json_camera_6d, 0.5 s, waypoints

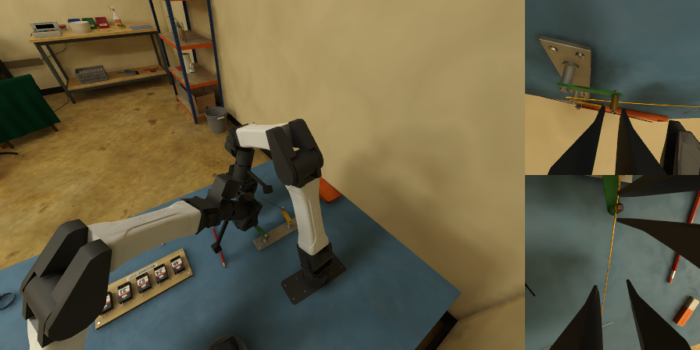R -61 102 754, -21 87 45, -62 23 -75, 30. L -30 156 703, 63 17 76, -57 -56 60, 18. Camera 1501, 0 -73 -68
{"right": {"position": [-0.061, 0.102, 0.754], "rotation": [0.751, 0.439, -0.493, -0.625, 0.232, -0.745], "gripper": 0.030}, "left": {"position": [-0.030, 0.156, 0.703], "rotation": [-0.525, 0.810, 0.262, -0.569, -0.563, 0.599], "gripper": 0.018}}

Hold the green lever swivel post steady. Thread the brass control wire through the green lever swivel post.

{"right": {"position": [-0.058, 0.046, 0.729], "rotation": [0.754, 0.462, -0.467, -0.627, 0.294, -0.722], "gripper": 0.040}, "left": {"position": [-0.033, 0.154, 0.695], "rotation": [-0.534, 0.809, 0.246, -0.568, -0.559, 0.604], "gripper": 0.027}}
